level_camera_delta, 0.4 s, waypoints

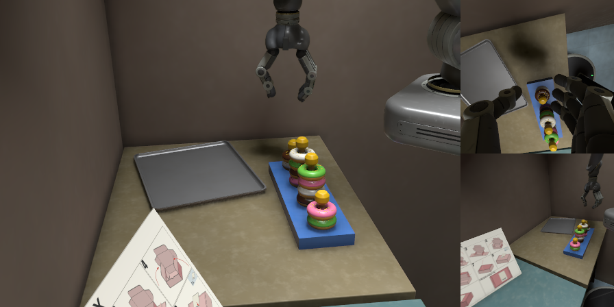R 137 417 1350, 0 100 -1, 99 0 -17, 59, tips 0 -42 176, 30 40 178, 0 40 178, -30 40 178. Camera 629, -1 40 91, 100 3 0

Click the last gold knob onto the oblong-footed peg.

R498486520500500500501t500500500i500500500m500500500r500500500
